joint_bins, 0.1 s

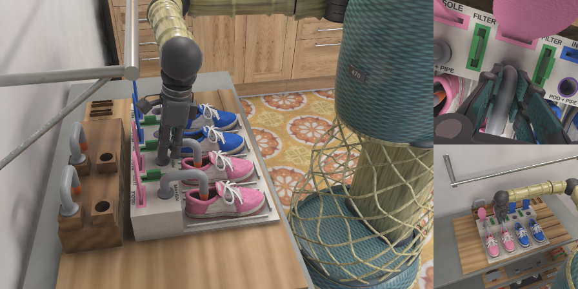R joints 88 34 96 108 -101 -95 92, 732 -43 134, 18 -5 -98, -33 -94 -1, 19. Torso joints 560. Base. Camera 971 645 721, -37 -69 -63, -88 47 0

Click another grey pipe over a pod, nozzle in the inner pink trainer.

128 128 128 128 128 128 128 81 128 128 128 128
